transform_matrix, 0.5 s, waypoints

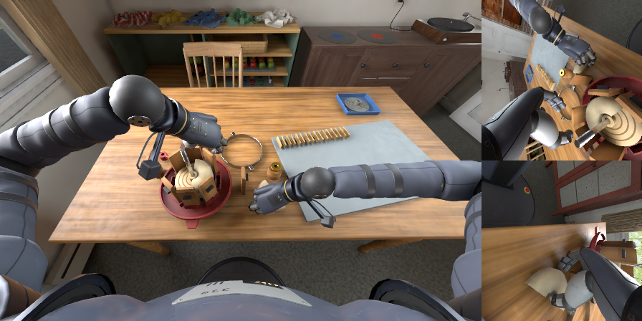R 367 -77 26, 54 7 -84, -47 85 -23, 52, tips 15 13 124, 23 79 125, 6 80 125, -10 40 66, -21 39 60. L 433 107 212, 44 25 -86, -11 97 23, 45, tips 15 -17 124, 24 -77 126, 6 -77 126, -10 -40 66, -21 -39 60. Base. Camera 123 1 570, 60 1 -80, 2 -100 0
right matrix: -0.697 -0.473 0.539 0.367 -0.523 0.850 0.070 -0.077 -0.491 -0.233 -0.839 0.026; gripper: 0.052; thumb: 0.015 0.013 0.124; index: 0.023 0.079 0.125; middle: 0.006 0.080 0.125; ring: -0.010 0.040 0.066; little: -0.021 0.039 0.060
left matrix: -0.894 -0.106 0.436 0.433 0.007 0.968 0.250 0.107 -0.449 0.226 -0.865 0.212; gripper: 0.045; thumb: 0.015 -0.017 0.124; index: 0.024 -0.077 0.126; middle: 0.006 -0.077 0.126; ring: -0.010 -0.040 0.066; little: -0.021 -0.039 0.060
base: 0.000 0.000 0.000

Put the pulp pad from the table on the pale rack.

right matrix: -0.698 -0.471 0.539 0.368 -0.523 0.850 0.065 -0.078 -0.489 -0.236 -0.840 0.024; gripper: 0.043; thumb: 0.015 0.015 0.124; index: 0.024 0.073 0.125; middle: 0.006 0.071 0.125
left matrix: -0.894 -0.106 0.436 0.433 0.007 0.968 0.250 0.107 -0.448 0.226 -0.865 0.212; gripper: 0.031; thumb: 0.015 -0.024 0.124; index: 0.024 -0.069 0.126; middle: 0.006 -0.070 0.126
